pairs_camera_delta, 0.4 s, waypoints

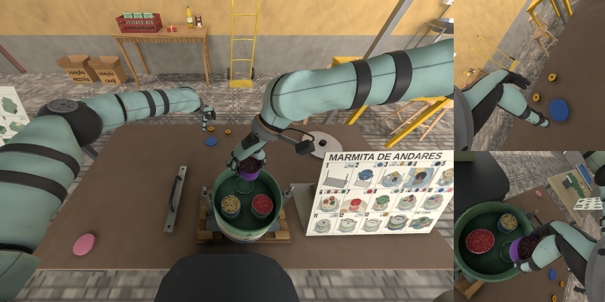R 59 45 398, 23 60 76, -96 24 10, 49, tips 13 9 104, 17 71 105, 3 71 105. L -80 -126 682, 1 63 77, -41 71 -57, 75, tips 12 5 105, 18 -83 105, 3 -83 105. Base. Head 0 43. Camera 576, 0 -63 -78

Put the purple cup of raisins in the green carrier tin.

R: position x=-5 y=+21 z=+28 rotation rx=+0.6 ry=-1.9 rz=-1.2 grip=-15 thumb thumb_x=+0 thumb_y=+12 thumb_z=-1 index index_x=+0 index_y=-8 index_z=-1 middle middle_x=+0 middle_y=-4 middle_z=-1 | L: position x=+2 y=+43 z=+55 rotation rx=+0.6 ry=-8.2 rz=-9.6 grip=-1 thumb thumb_x=+0 thumb_y=+1 thumb_z=+0 middle middle_x=+0 middle_y=+0 middle_z=+0 | base forward=+0 left=+0 turn_left=+0.0
